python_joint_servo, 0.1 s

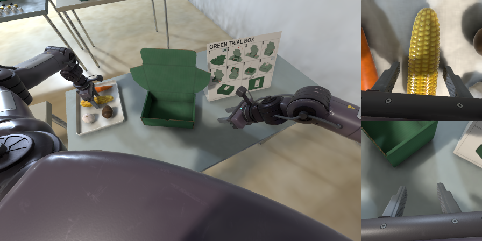R joints 87 54 -100 119 -45 -9 80, 470 -59 949, 29 49 -82, 92 -38 10, 50. L joints 69 70 -90 49 -69 8 15, 423 637 821, 1 1 -100, -82 -58 -1, 73. Torso joints 744. Base. Camera 118 23 1438, 47 16 -87, 32 -95 0
right.servo_j([1.519, 0.938, -1.738, 2.082, -0.782, -0.165, 1.404])
right.gripper.move(0.050)
left.servo_j([1.198, 1.230, -1.574, 0.852, -1.208, 0.134, 0.262])
left.gripper.move(0.073)
torso.move(0.744)
base.move(0.000, 0.000, 0.000)

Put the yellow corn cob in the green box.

right.servo_j([1.519, 0.937, -1.738, 2.081, -0.782, -0.165, 1.404])
left.servo_j([1.196, 1.231, -1.571, 0.854, -1.209, 0.133, 0.271])
